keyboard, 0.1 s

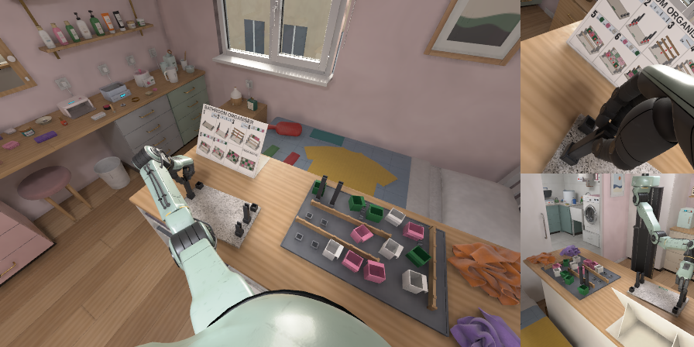R -344 693 620, 0 100 -1, 38 1 92, 15, tips 20 40 149, 31 74 150, 8 73 150, -13 51 68. Base. Camera 844, 0 73 69, 100 0 0

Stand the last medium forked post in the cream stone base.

> w1 x15
